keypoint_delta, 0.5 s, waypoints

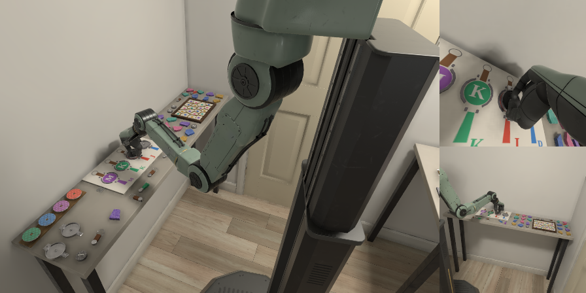R -359 771 955, 3 100 8, -77 -3 63, 0, tips 22 45 129, 25 65 131, 8 54 76, -14 52 68. Base. Camera 787, 2 60 80, 100 -3 0

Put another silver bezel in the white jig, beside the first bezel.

R499502497500499498500499498t501506497i501494497m500499501r500500500
